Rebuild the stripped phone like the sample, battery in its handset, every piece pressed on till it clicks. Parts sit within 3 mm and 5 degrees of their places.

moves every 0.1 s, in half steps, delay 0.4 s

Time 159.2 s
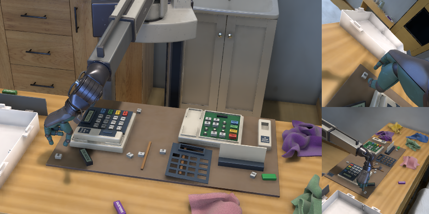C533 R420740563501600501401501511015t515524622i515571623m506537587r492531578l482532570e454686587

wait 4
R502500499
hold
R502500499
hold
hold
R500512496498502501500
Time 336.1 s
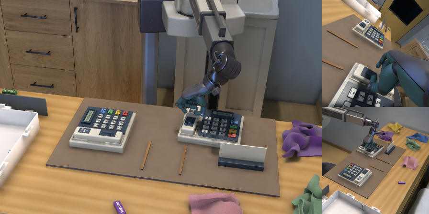C533 R532733600500600495406502533011t517527604i518569605m506536586r491531579l482532570e557679621

R500446507t500489513i500511512
R500446512t501490509i501509507
R501448516i500505502
R499450522t500497501
R500458531
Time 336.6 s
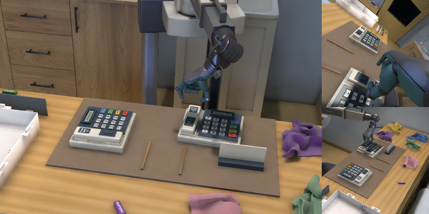C533 R532718601500600495406502533035t515511613i515586615m506536586r491531579l482532570e557666622

R501464539
R502478548
R503492553
R502500556
R500504552
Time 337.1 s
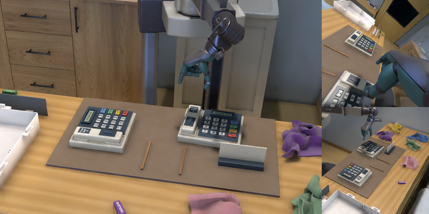C533 R532704606500600495406502533049t516501622i515595621m506536586r491531579l482532570e557655628

R501508542
R500510531
R500506514
hold
hold
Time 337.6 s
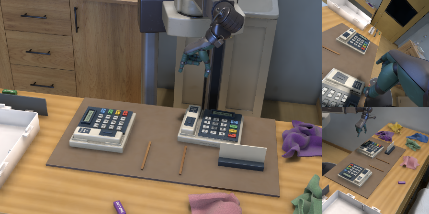C533 R533701620500600494405502533050t515500622i515595621m506536586r491531579l482532570e557653642

hold
hold
hold
hold
hold
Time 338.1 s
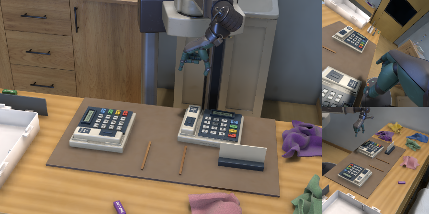C533 R533702625500600495406502533050t515500622i515595621m506536586r491531579l482532570e557654646

hold
hold
hold
hold
hold
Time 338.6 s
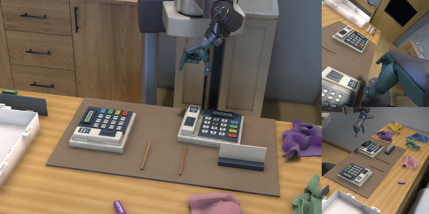C533 R533702625500600495406502533050t515500622i515595621m506536586r491531579l482532570e557654646

hold
hold
hold
hold
hold
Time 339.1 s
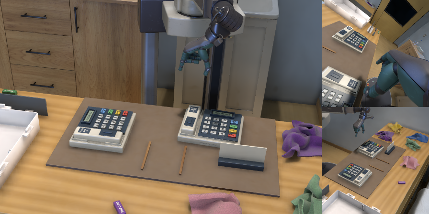C533 R533702625500600495406502533050t515500622i515595621m506536586r491531579l482532570e557654646

done
